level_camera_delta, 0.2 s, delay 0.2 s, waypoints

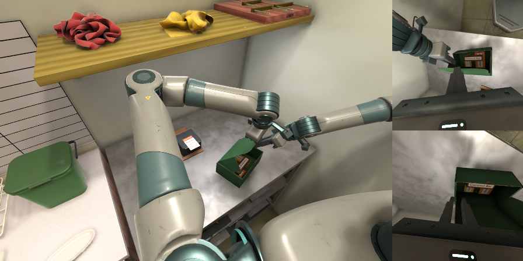R 305 674 589, -44 81 39, -70 -4 -71, 23. L 250 537 498, 22 90 37, -62 42 -66, 0. Base. Camera 809, -1 70 71, 100 1 0

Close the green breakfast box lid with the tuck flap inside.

R513479491499500500500 L499502501500500500500 B500500500
